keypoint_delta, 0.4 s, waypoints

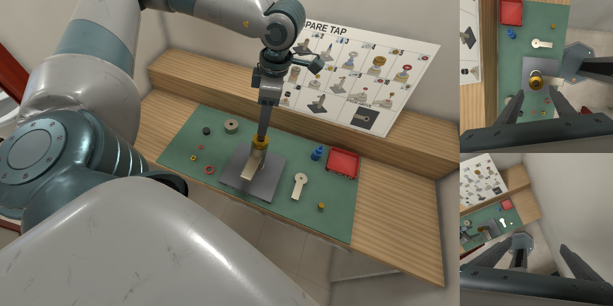R 416 -58 94, 12 99 -7, 54 -12 -83, 128. L 95 449 415, -1 100 0, -19 0 -98, 67. Base. Head 44 56. Camera 718, 0 83 56, 100 0 0

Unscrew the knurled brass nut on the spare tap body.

R499500500 L503588500500501501501500501 E499500
